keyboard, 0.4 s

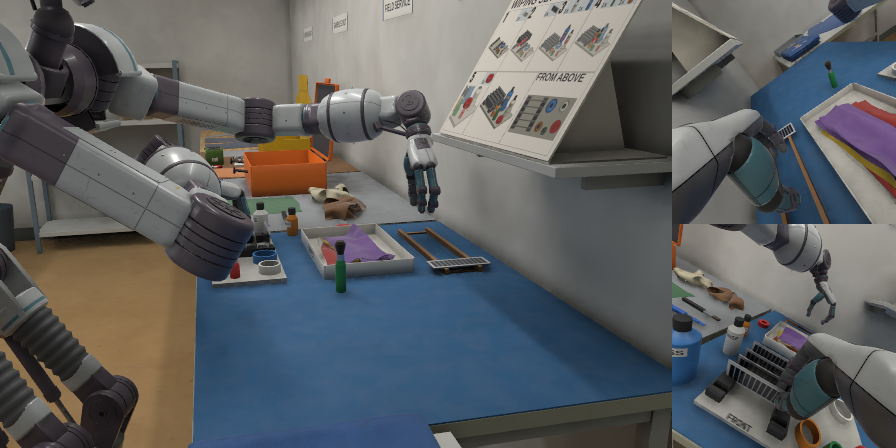R -263 384 1452, 14 98 17, 95 -18 27, 0, tips 21 45 153, 29 67 154, 5 65 155. L 204 333 1516, 1 100 -2, -19 2 98, 64, tips 22 -16 154, 30 -100 154, 6 -100 155. Base. Camera 455, 0 25 97, 100 2 0

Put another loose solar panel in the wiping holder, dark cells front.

R> z8 thumb 0 -8 0 middle 0 1 -1
